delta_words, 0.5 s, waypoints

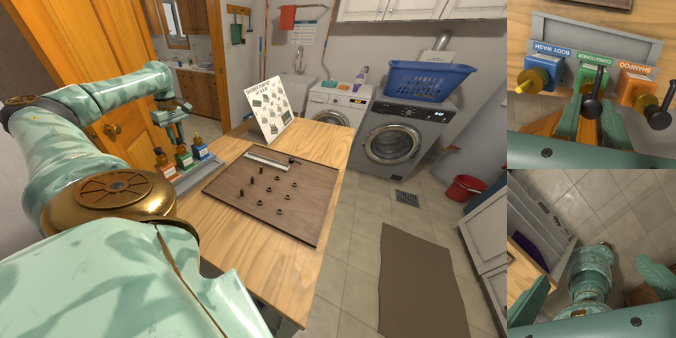R 352 223 21, 0 100 0, 57 0 -82, 110. L -289 318 569, -1 100 1, -58 0 -81, 25. Base. Head 55 39. Camera 483, 0 63 78, 100 0 0

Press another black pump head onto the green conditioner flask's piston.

R away 1 tipaway 0 L left 2 down 13 away 1 tipaway 0 close 10 B500500500
